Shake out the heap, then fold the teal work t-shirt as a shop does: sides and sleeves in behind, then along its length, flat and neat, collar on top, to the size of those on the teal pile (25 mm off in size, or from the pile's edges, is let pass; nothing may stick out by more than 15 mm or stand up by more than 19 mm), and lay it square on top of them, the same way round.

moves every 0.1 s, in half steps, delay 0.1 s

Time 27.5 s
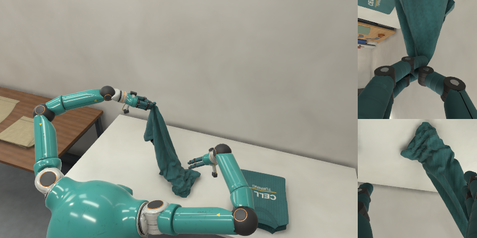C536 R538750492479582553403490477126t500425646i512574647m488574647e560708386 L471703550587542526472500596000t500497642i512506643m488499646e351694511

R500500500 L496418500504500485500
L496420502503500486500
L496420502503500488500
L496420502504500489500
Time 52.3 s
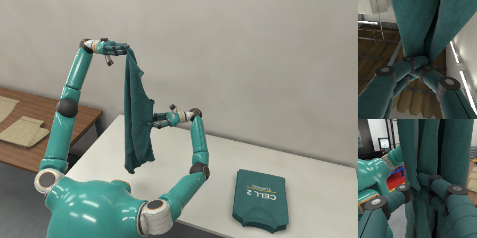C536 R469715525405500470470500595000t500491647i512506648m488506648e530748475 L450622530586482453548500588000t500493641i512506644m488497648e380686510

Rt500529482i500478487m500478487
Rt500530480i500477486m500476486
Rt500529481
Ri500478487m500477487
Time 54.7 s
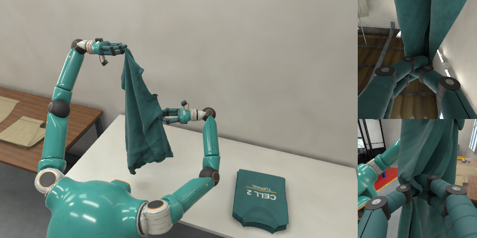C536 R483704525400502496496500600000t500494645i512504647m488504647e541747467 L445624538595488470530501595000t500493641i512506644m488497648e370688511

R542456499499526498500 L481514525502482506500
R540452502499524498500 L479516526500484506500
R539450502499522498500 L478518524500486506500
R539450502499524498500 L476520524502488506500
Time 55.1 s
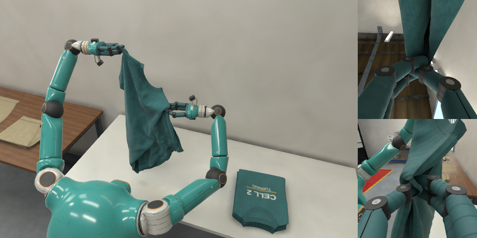C536 R492694526401504514514500599000t500494645i512504647m488504647e548741461 L441628543598492482518500598000t500493641i512506644m488497648e362689511

R537448503499524498500 L476520524502488506500
R537446503499524498500 L480522523500488506500
R533446504499524498500 L480522523500486506500
R531444505499524496500 L480526523500486506500
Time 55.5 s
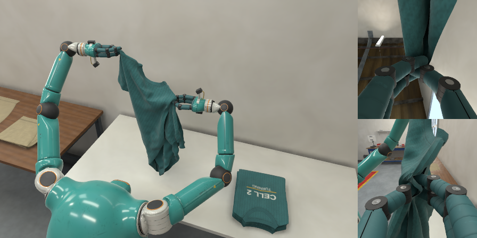C536 R501683527405506532532500595000t500494645i512504647m488504647e551733456 L436632549600496491509501600000t500493641i512506644m488497648e356691511

R527444506499522498500 L480524523502488506500
R525444505499524498500 L482524523500488506500
R523444505499524496500 L485526519500488506500
R523440505499524498500 L485526519500488506500m500523486
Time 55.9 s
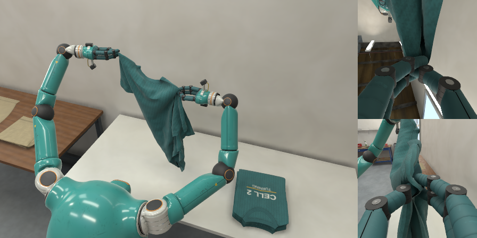C536 R507671529413509548548500588000t500494646i512504647m488504647e553724453 L432638554600501501499500600000t500492641i512506644m488498647e351693510

R521440506497526499500 L486524521500488506500
R517440507497526499500e497444484 L487526519500488506500
R517438507499524498500 L488526516500488506500
R515440508499524498500 L488526516500488506500
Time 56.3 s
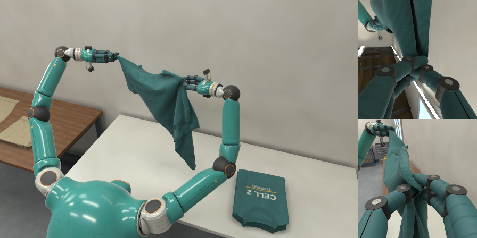C536 R511658531423512562563500578000t500494645i512504647m488504647e552713450 L429644558599505510490500600000t500492640i512506643m488500647e346695510

R510450505497520499500 L492522513499490504500
R508464504497514499500 L495516510499492503500
R505482503499508498500 L497508505
R501494502
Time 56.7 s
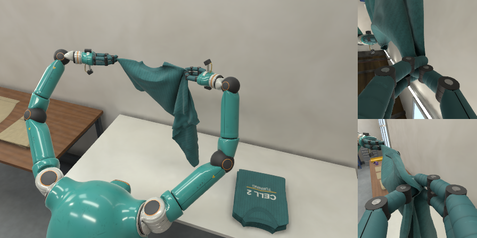C536 R514648532431514571572500569000t500494645i512504647m488504647e549703449 L428648561598508516484500599000t500492640i512506643m488500647e342697509

L500500500
Lm500516490
hold
hold
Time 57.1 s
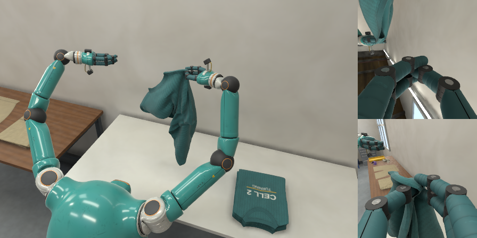C536 R514648532432514572573500569000t500494645i512504647m488504647e549703449 L427648561598508516484500599000t500492640i512506643m488504644e341697508

Lt500513505i500490503m500492502
hold
Lm500493502
hold
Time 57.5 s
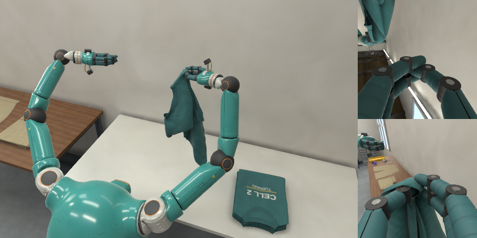C536 R514648532432514572573500569000t500494645i512504647m488504647e549703449 L427648561598508516484500599000t500494640i512503644m488502645e341697508

Lt500511505i500492503m500494502
Lt500512505m500493502
hold
Lt500512505i500491503
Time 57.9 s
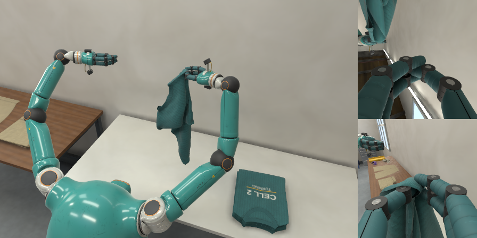C536 R514648532432514572573500569000t500494645i512504647m488504647e549703449 L427648561598508516484500599000t500495640i512503644m488502644e341697508

Lm500492503
Lt500513505
Li500490504
Lm500491503
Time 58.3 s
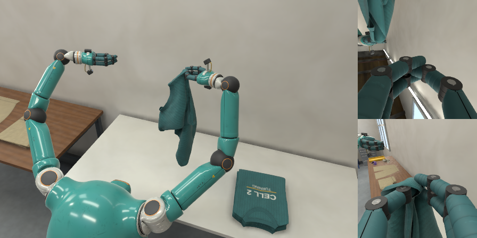C536 R514648532432514572573500569000t500494645i512504647m488504647e549703449 L428648561598508516484500599000t500495640i512504643m488502644e341697508

Lt500513505i500489504
L500502500t500514506m500490504
L501514496501502502500t500520507i500482505m500483505
L499532492500504506500t500534508i500470506m500473506
